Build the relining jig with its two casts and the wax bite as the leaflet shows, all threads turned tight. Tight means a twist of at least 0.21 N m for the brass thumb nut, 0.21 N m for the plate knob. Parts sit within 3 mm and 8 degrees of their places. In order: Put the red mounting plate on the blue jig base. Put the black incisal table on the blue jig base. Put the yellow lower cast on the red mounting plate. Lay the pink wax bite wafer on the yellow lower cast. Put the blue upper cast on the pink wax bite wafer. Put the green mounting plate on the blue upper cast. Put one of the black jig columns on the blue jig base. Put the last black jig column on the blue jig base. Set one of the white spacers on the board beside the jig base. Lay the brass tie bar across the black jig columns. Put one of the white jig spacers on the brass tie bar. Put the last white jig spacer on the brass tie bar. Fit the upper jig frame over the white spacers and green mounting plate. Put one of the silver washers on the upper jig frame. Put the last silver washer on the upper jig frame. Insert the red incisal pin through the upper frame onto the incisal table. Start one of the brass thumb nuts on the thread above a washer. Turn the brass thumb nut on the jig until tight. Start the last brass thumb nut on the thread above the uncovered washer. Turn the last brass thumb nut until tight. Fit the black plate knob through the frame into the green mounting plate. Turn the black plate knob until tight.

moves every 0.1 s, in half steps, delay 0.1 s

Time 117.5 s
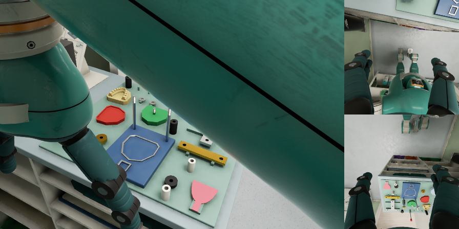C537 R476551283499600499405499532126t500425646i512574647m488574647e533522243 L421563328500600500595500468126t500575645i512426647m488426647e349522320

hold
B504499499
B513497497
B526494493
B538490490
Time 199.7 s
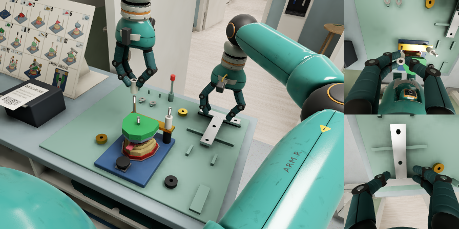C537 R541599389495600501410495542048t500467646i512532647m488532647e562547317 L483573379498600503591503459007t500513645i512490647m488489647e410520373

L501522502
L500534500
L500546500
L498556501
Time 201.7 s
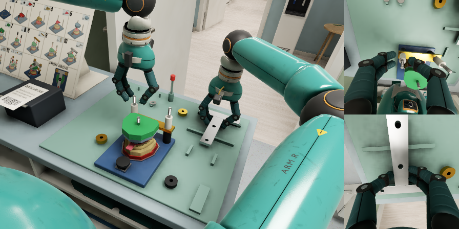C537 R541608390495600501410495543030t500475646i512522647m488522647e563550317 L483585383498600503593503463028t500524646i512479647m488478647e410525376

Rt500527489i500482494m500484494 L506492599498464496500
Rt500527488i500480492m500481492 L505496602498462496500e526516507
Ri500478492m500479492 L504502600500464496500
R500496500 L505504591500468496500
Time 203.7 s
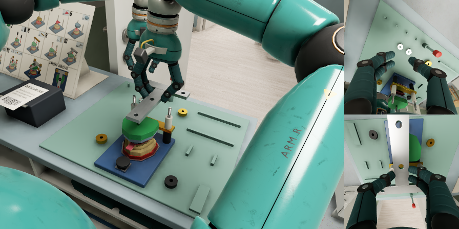C537 R494574365496600501410496542026t500478645i512521646m488521646e550527314 L485584420502600501600498508029t500524646i512478647m488478647e421534380

R481512490
hold
hold
Li500499500
Lt500507502i500492502m500492502
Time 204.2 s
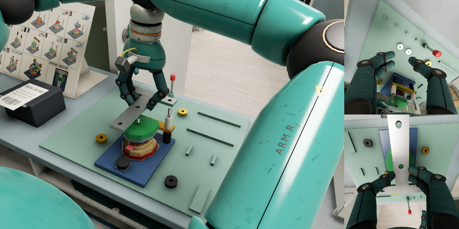C537 R489577363496600501410496542026t500478645i512521646m488521646e549527316 L485584420502600501600498508029t500524646i512478647m488478647e421534380

Lt500524505i500476504m500476504
Lt500539502i500462502m500460502
Lt500542497i500462498m500460498
Lt500529495i500471495m500471495
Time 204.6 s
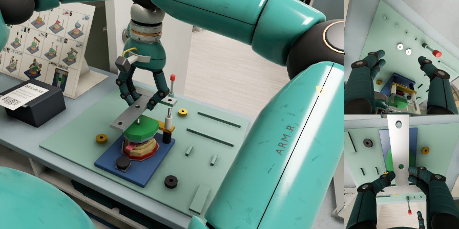C537 R489577363496600501410496543026t500478645i512521646m488521646e549527316 L485584420502600501600498508089t500554650i512448651m488447651e421534380

Lt500515496i500484496
Lt500506498m500494498
hold
R500500500 L500502500t500496500i500504500m500504500
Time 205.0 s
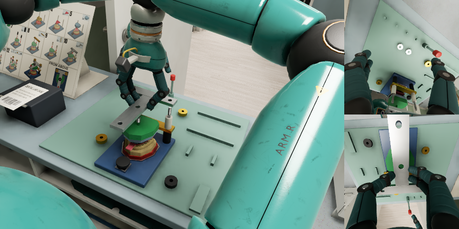C537 R489577363496600501410496543026t500478645i512521646m488521646e549527316 L485584420502600501600498508126t500575645i512427647m488427647e421534380

R502508499 L500514500t500487500i500512500m500512500
R502516499500498500500 L500530500i500512500m500512500
R500520500 L500552500t500490500i500511500m500511500
R500520500 L500566500t500493500i500511500m500511500
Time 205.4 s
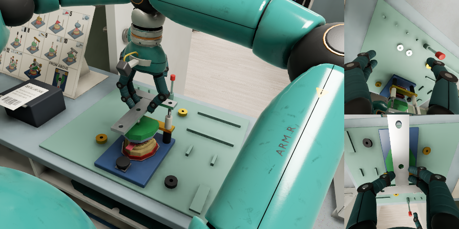C537 R489579363496600501409496542026t500478645i512521646m488521646e549528316 L485589420502600501600498508108t500563646i512439647m488439647e420535381

R500522500 L498558501t500494500i500511500m500511500
R500524500 L500538500t500494500i500511500m500511500
R499522498 L500520500t500493499i500511496m500511497
R500520500 Lt500493500i500512492m500511493
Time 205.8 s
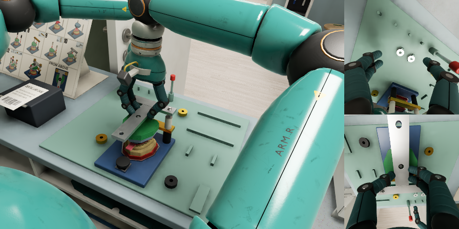C537 R489585363496600501409496542026t500478645i512521646m488521646e550530317 L485600420502600501600498508087t500555646i512452647m488452647e418539383

Lt500492500i500513486m500512487
Lt500491497i500512488m500512487
Lt500491493i500510492m500511491
Lt500491490i500509497m500510496
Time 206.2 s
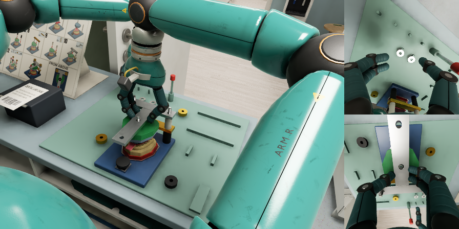C537 R489587363496600501409496542026t500478645i512521646m488521646e551531317 L485600420502600501600498508059t500545644i512469632m488469633e418539383

Lt500487487i500503499m500502499
R499500498 Lt500489490i500504499m500504499
Lt500492495i500502500
Lt500495498
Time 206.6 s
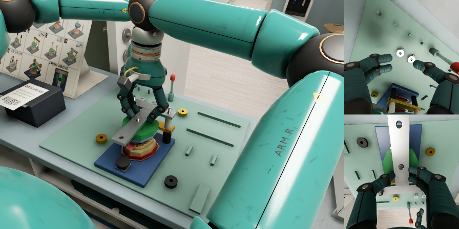C537 R489587363496600501409496542026t500478645i512521646m488521646e551531317 L485600420502600501600498508038t500530630i512475630m488475631e418539383

Lt500497501m500500501
Lt500501501i500504499m500504499
L500502500t500498500i500501500m500501500
L497524499
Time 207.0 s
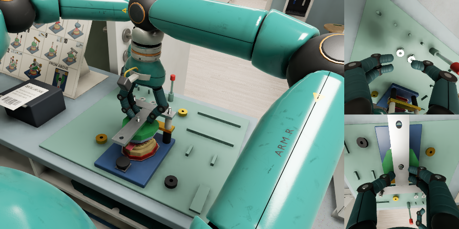C537 R489587363496600501409496542026t500478645i512521646m488521646e551531317 L485600420502600501600498508033t500528630i512478630m488478630e418539383

L497550497i500498500m500499500
L495558498e492516507
Re498494496 L497548499i500499500e498512505
R500498500 L499532498
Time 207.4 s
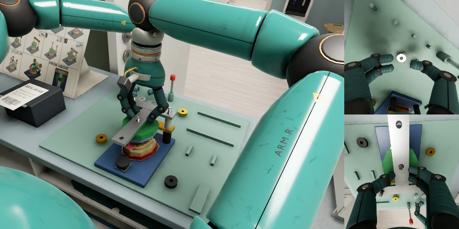C537 R489587363496600501409496542026t500478645i512521646m488521646e551531317 L484610419502600501600498508031t500525630i512476630m488477630e417542385

L499520498
L498510501
hold
L500500500
